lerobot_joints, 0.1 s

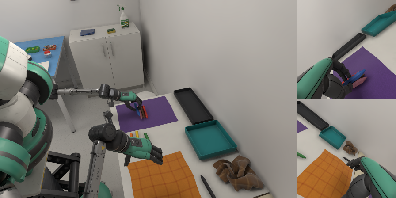R joints 54 50 -44 134 42 -98 60, 444 -143 204, 0 0 -100, 100 0 0, 96, tips 15 -12 123, 21 106 124, 4 106 125, -13 107 122, -28 104 102. L joints -6 47 -3 122 17 -48 35, 494 301 59, 31 0 -95, -95 0 -31, 11, tips 16 -35 123, 23 -61 125, 6 -61 125, -10 -42 59, -22 -40 54. Torso joints 237. Base. Camera 403 -542 802, 15 77 -63, 97 -24 -5
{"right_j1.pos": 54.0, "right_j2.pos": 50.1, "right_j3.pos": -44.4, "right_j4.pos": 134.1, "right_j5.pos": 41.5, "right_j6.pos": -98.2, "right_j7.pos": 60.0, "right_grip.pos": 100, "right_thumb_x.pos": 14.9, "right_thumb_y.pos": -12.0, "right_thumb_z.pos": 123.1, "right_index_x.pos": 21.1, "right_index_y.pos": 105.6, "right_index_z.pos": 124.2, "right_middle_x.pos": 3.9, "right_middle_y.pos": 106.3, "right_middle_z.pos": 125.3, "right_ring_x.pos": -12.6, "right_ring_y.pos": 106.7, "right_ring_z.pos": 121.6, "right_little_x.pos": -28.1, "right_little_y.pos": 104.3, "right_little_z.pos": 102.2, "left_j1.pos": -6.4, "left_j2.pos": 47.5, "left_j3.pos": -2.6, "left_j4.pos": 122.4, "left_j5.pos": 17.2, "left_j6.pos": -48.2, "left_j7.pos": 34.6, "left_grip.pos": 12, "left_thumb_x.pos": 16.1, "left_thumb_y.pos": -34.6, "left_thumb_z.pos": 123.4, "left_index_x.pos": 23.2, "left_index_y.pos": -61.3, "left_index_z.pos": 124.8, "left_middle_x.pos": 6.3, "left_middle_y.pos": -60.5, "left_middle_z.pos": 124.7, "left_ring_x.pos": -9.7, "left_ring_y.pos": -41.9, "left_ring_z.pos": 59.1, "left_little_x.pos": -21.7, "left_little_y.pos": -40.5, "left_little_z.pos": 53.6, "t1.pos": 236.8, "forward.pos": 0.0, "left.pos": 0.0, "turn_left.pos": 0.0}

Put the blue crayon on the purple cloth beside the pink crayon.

{"right_j1.pos": 54.1, "right_j2.pos": 50.1, "right_j3.pos": -44.4, "right_j4.pos": 134.1, "right_j5.pos": 41.5, "right_j6.pos": -98.3, "right_j7.pos": 60.0, "right_grip.pos": 100, "right_thumb_x.pos": 14.9, "right_thumb_y.pos": -12.0, "right_thumb_z.pos": 123.1, "right_index_x.pos": 21.1, "right_index_y.pos": 105.6, "right_index_z.pos": 124.3, "right_middle_x.pos": 3.9, "right_middle_y.pos": 106.3, "right_middle_z.pos": 125.3, "right_ring_x.pos": -12.6, "right_ring_y.pos": 106.7, "right_ring_z.pos": 121.6, "right_little_x.pos": -28.2, "right_little_y.pos": 104.3, "right_little_z.pos": 102.2, "left_j1.pos": -8.1, "left_j2.pos": 47.5, "left_j3.pos": -1.9, "left_j4.pos": 120.3, "left_j5.pos": 17.2, "left_j6.pos": -45.3, "left_j7.pos": 34.0, "left_grip.pos": 0, "left_thumb_x.pos": 16.7, "left_thumb_y.pos": -40.2, "left_thumb_z.pos": 121.7, "left_index_x.pos": 22.8, "left_index_y.pos": -58.7, "left_index_z.pos": 124.1, "left_middle_x.pos": 6.1, "left_middle_y.pos": -58.2, "left_middle_z.pos": 123.6, "left_ring_x.pos": -9.8, "left_ring_y.pos": -41.4, "left_ring_z.pos": 58.8, "left_little_x.pos": -21.3, "left_little_y.pos": -40.6, "left_little_z.pos": 52.8, "t1.pos": 236.8, "forward.pos": 0.0, "left.pos": 0.0, "turn_left.pos": 0.0}
